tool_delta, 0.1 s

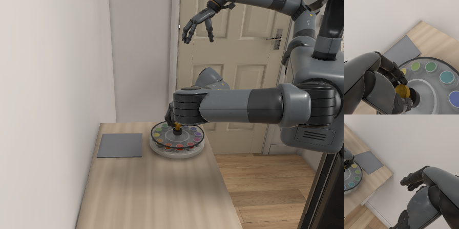R 130 298 1280, -1 100 0, -95 -1 -30, 96, tips 17 -13 122, 29 106 123, 6 107 125, -18 107 121. L 45 570 1010, -1 100 -2, 99 1 10, 25, tips 17 -26 124, 25 -67 124, 6 -68 124, -13 -40 65. Base. Camera 666, 2 47 88, 100 -4 0

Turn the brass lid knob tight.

R500500500 L501499500500500519484t501483495i499506498m500509497r500500497 B500500500
